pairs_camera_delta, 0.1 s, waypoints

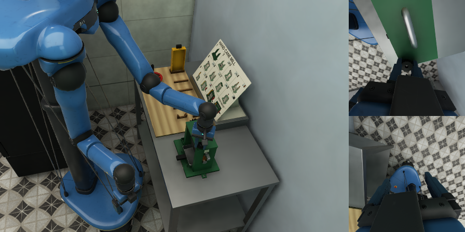R -191 358 1167, -6 68 73, -73 47 -50, 94. L 119 132 1289, -6 68 73, 97 22 -12, 28. Base. Camera 1253, 6 -68 -73

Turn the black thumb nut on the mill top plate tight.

R: position x=+0 y=-1 z=+0 | L: position x=-1 y=+0 z=+0 rotation rx=-1.5 ry=+16.9 rz=+18.4 grip=-28 | base forward=+0 left=+1 turn_left=+0.0
